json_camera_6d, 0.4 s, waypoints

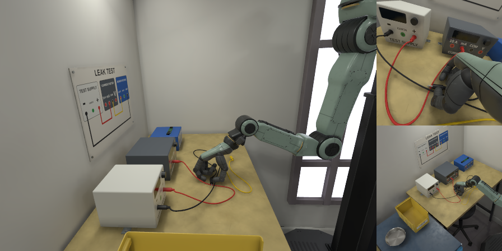R 83 221 773, -7 100 -3, -94 -6 33, 12, tips 22 35 128, 23 78 131, 8 53 89, -13 48 80. Camera 457, -5 -95 -32
{"arm": {"position": [0.083, 0.221, 0.773], "rotation": [-0.325, -0.054, -0.944, -0.943, -0.057, 0.328], "gripper": 0.012, "thumb": [0.022, 0.035, 0.128], "index": [0.023, 0.078, 0.131], "middle": [0.008, 0.053, 0.089], "ring": [-0.013, 0.048, 0.080]}}

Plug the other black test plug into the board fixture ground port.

{"arm": {"position": [0.082, 0.225, 0.773], "rotation": [-0.325, -0.053, -0.944, -0.943, -0.058, 0.328], "gripper": 0.012, "thumb": [0.022, 0.035, 0.129], "index": [0.023, 0.078, 0.131], "middle": [0.008, 0.053, 0.090], "ring": [-0.013, 0.048, 0.079]}}
